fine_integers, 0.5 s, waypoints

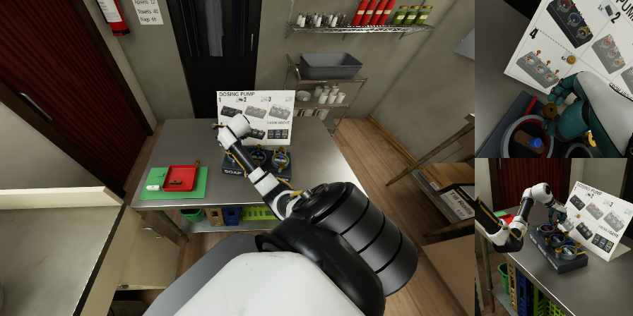R 496 -431 106, 0 1 -100, 68 -73 -1, 33, tips 15 23 124, 24 70 125, 6 71 125, -10 40 64, -21 40 57. Base. Head -40 50. Camera 50 -54 682, 49 -41 -77, -64 -77 0
49613,-43056,10560,-29114,-11479,-55,3255,1468,2278,12425,2381,7006,12507,606,7061,12502,-992,4031,6434,-2150,3991,5744,0,0,0,-6981,8715

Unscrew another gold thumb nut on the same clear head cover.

49710,-42933,10512,-30797,6058,63,3339,1416,2245,12422,2380,6992,12505,606,7052,12506,-993,4033,6522,-2073,3880,5973,-1,3,-2,-6974,8716
